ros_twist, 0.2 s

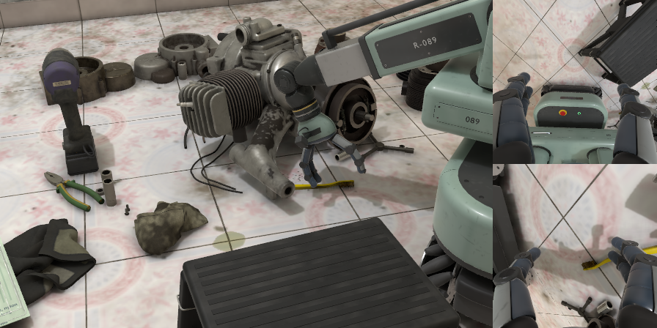R 32 -503 76, 2 51 -86, 9 -86 -50, 105, tips 0 -62 146, 12 62 146, -12 60 147. L 529 -7 525, 0 0 -100, 0 -100 0, 126, tips 0 75 145, 12 -74 147, -12 -74 147. Camera 1155 -11 895, -70 -46 -54, -53 85 -3

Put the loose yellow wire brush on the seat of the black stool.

right_twist: {linear: {x: -0.016, y: -0.015, z: 0.012}, angular: {x: -0.10, y: -0.32, z: 0.63}}
right_gripper: {position: 0.090}
right_thumb: {thumb_x: 0.000, thumb_y: 0.009, thumb_z: 0.000}
right_index: {index_x: 0.000, index_y: -0.035, index_z: -0.004}
right_middle: {middle_x: 0.000, middle_y: -0.035, middle_z: -0.001}
left_twist: {linear: {x: 0.000, y: 0.000, z: 0.000}, angular: {x: 0.00, y: 0.00, z: 0.00}}
left_gripper: {position: 0.126}
left_thumb: {thumb_x: 0.000, thumb_y: 0.000, thumb_z: 0.000}
left_index: {index_x: 0.000, index_y: 0.000, index_z: 0.000}
left_middle: {middle_x: 0.000, middle_y: 0.000, middle_z: 0.000}
